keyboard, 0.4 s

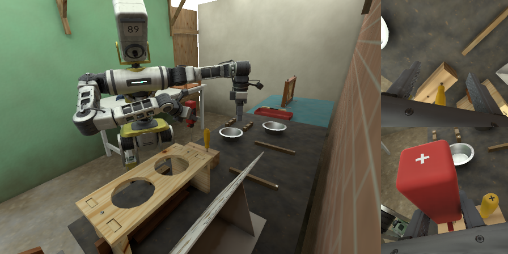R -11 317 827, 48 58 66, 80 0 -60, 42. L 213 298 786, 0 100 1, -16 1 -99, 72. Base. Camera 561, -2 40 91, 100 4 0

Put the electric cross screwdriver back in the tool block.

R> f20 w10 x10
